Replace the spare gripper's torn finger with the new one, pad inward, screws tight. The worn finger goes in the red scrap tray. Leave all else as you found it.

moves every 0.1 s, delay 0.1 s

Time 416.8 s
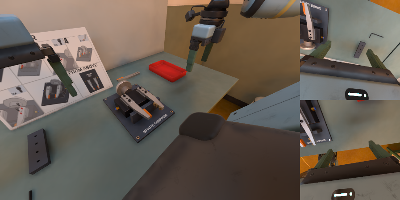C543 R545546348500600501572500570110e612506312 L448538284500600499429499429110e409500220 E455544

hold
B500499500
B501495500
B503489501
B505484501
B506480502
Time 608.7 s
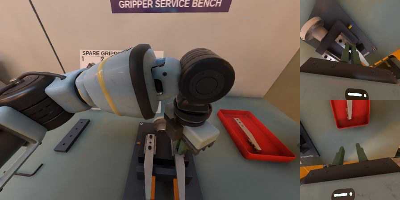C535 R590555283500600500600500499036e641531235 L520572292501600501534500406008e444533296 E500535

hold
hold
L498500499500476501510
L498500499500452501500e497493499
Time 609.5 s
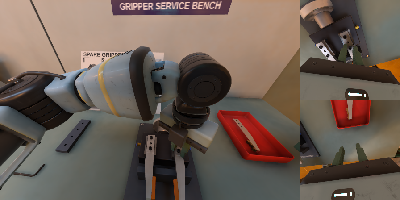C535 R590556283500600500600500499036e642532235 L520572292500600501582500443018e444530296 E500535

L500499500500442500500e499489498
L500500499500442500500
L500500500500443500500
L500501500499443500500e500489497
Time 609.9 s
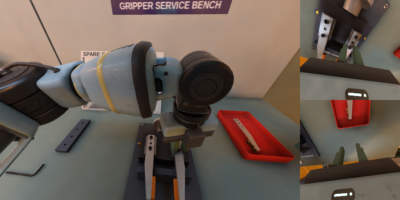C535 R590556283500600500600500499036e642532235 L520573292500600501596500526018e443527295 E500535

L500500500499443500500
L500499500500443500500
L500500500500443500500e499489497
L500500500500442500500
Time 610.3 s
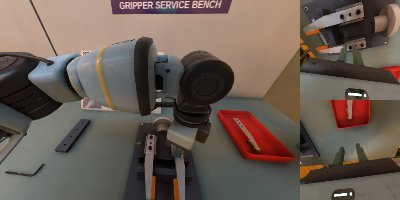C535 R590556283500600500600500499036e642532235 L520572292500600500543500590018e443522294 E500535

L500500500500442500500e499488496
L500500500499443499500
L500500500500443499500e499484494
L500499500500443500500
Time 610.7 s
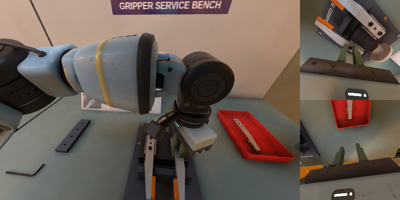C535 R590556283500600500600500499036e642532235 L520573292500600500458500591018e443518293 E500535

L500499500499443500500
L500500500499442500500e501485493
L500500500500442500500
L500500500500443500500
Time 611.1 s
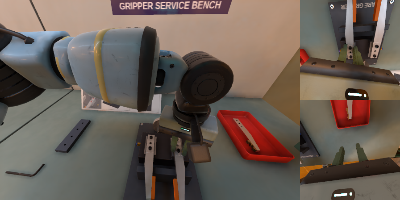C535 R590556283500600500600500499036e642532235 L520573292500600499404500527018e443511290 E500535

L500500500500443499500e502483491
L500500500500443500500
L500499500500443500500e504481488
L501500500500447500500
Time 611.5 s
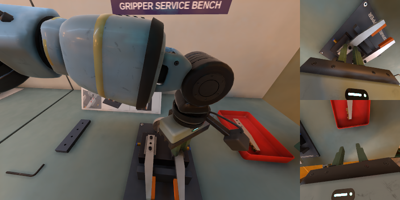C535 R590556283500600500600500499036e642532235 L520573292500600500417500444018e444504286 E500535

L501500500500466499500
L500500500
hold
hold
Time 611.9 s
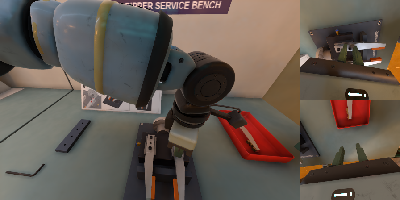C535 R590556283500600500600500499036e642532235 L520573292501600500456500410018e445499283 E500535

L500500499500524501482e497515510
L500500500500548501500
L500501501500556500500
L499500500500556500500
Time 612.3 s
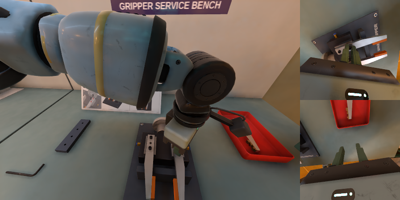C535 R590556283500600500600500499036e642532235 L520573291500600500427500431008e444505286 E500535

L500500501500557500500e498517509
L500500501500557500500
L500500501500557500500e499514506
L500500501500557500500
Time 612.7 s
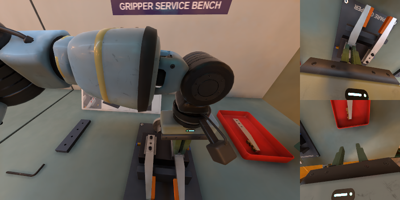C535 R590556284500600500600500499036e642532236 L520573291500600500401500510008e443513291 E500535

L501500501500556500500e500513505
L501500501500556499500
L501500501500554499500
L501500500501553499500e500505502
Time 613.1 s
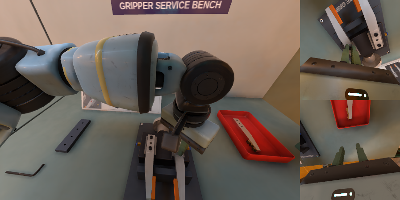C535 R590556283500600500600500499036e642532235 L519572292499600499442500582008e443519293 E500535

L502500500501554500500e501500500
L502500500500555500500
L502500500500557500500
L502500499500557499500e500510503
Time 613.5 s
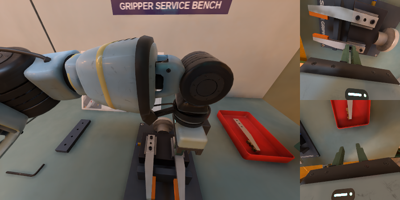C535 R590556283500600500600500499036e642532235 L519573292499600500520500598008e443522294 E500535

L502500499500556499500
L501500499500556500500
L501500499500557500500e501509502
L501500498500557500500
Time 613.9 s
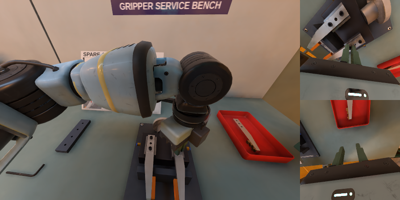C535 R590556283500600500600500499036e642532235 L519573292499600500587500549008e443527295 E500535

L501500498500557500500
L500500498500557500500e500509502
L500500499500539500500
L500501500500516500500
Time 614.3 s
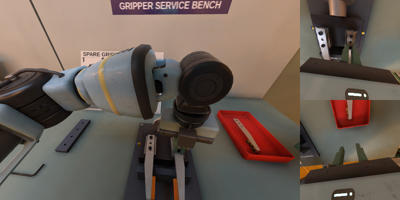C535 R590557284500600500600500499036e642532235 L520573292500600501594500467009e444531296 E500535

hold
hold
L500501500500520500500
L500501500500537500500e501503500
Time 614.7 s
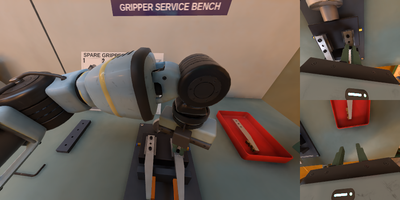C535 R590557284500600500600500499036e642532235 L520574292500600501589500454009e444532296 E500535

L500501500500527500500
L500500500500510500500
hold
hold
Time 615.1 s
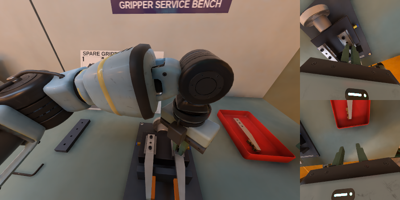C535 R590555283500600500600500499036e642531235 L520572292500600500567500425008e444531296 E500535

L500500500500499500528
hold
hold
hold
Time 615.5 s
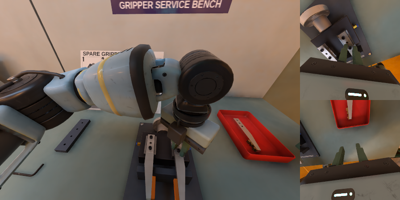C535 R590556283500600500600500499036e642531235 L520572292500600500567500426023e444532296 E500535

L500498500
L500484500e501486497
L497470499500495500500e496471494
L486468498500478500500e486468493
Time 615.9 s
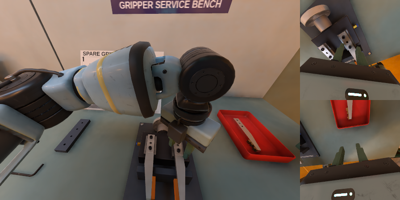C535 R590555283500600500600500499036e642531235 L520569291500600500567500426036e444529295 E500535

L474474498500460500500e474475494
L467485499499450500500e468484495
L466492499499447500500e465487494
L466497498499446500500e464487492
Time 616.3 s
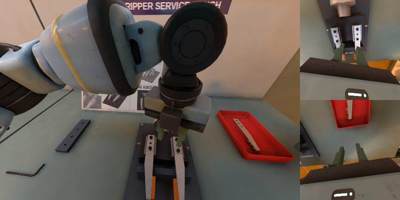C535 R590556283500600500600500499036e642532235 L510559291500600500595500469036e434519293 E500535

L466498497500447500500e465487490
L466497498500447500500e465488488
L465498498499447500500e466489486
L466498498499447500500e467494487
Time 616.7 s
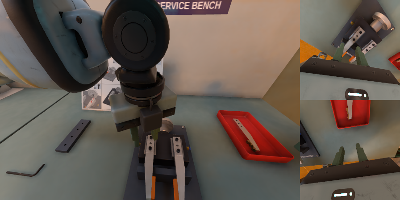C535 R590556283500600500600500499036e642532235 L495558290500600501588499547036e419513289 E500535

L466497498499446501500e468495486
L466497498499446501500e468492482
L466498498500447500500e468491479
L466498498500447500500e469492478
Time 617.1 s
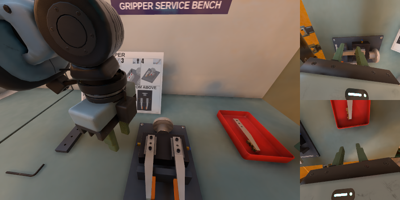C535 R590556283500600500600500499036e642532235 L480557289500600500526500596036e404510282 E500535

L466497498499447500500e470499480
L466497498499447500500e471509484
L466498499500447500500e473509483
L466498499500446500500e472509481
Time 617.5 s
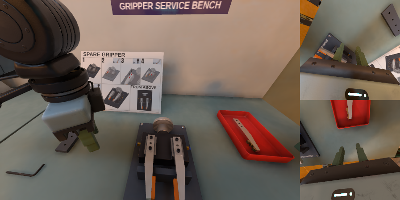C535 R590556283500600500600500499036e642532235 L465556288500600500449500586036e390510273 E500535

L467497498500447500500e474510481
L469498498499451500500e476507479
L473498499499457500500e480506481
L484499499500474500500e489506490
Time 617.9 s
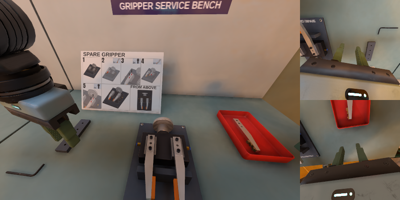C535 R590556283500600500600500499036e642532235 L451555288501600500403501524036e378514265 E500535

hold
L500500500500499501500
hold
hold
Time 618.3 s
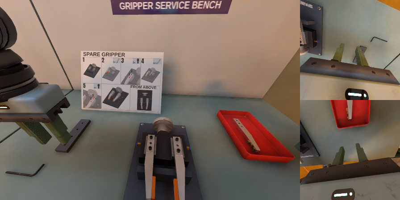C535 R590556283500600500600500499036e642532235 L446554288500600500400500501036e375515262 E500535

hold
hold
L500500500
hold
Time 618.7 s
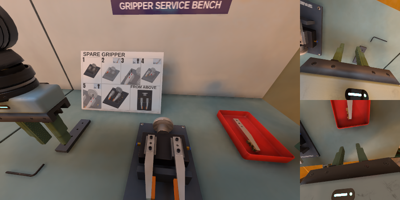C535 R590556283500600500600500499036e642532235 L446554288500600500400500501036e375515262 E500535

hold
hold
hold
hold
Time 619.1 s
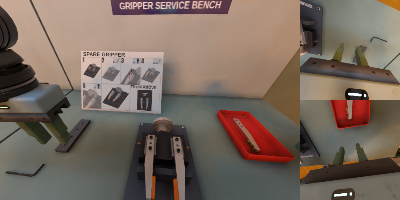C535 R590556283500600500600500499036e642532235 L446554288500600500400500501036e375515262 E500535

done
